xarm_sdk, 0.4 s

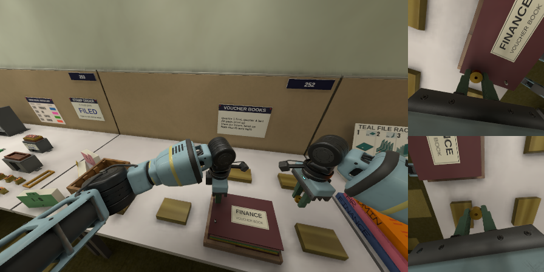R 549 -239 911, 0 0 -100, 98 17 0, 25. L 528 35 878, 0 -1 -100, -99 -16 0, 26. Base. Head 12 31. Camera 202 19 1335, 84 18 -52, 21 -98 0
right.set_servo_cartesian([549.3, -239.3, 911.0, 180.0, 0.1, 100.1])
right.set_gripper_position(190)
left.set_servo_cartesian([527.8, 35.0, 878.5, -180.0, -0.4, -80.7])
left.set_gripper_position(198)
base.move(0.0, 0.0, 0.0)
head.move(12.0, 31.0)

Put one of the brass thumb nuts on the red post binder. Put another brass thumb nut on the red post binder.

right.set_servo_cartesian([549.2, -239.1, 911.4, 180.0, 0.1, 100.1])
right.set_gripper_position(3)
left.set_servo_cartesian([527.4, 34.8, 871.6, -179.9, -0.4, -80.7])
left.set_gripper_position(0)
head.move(12.1, 30.9)
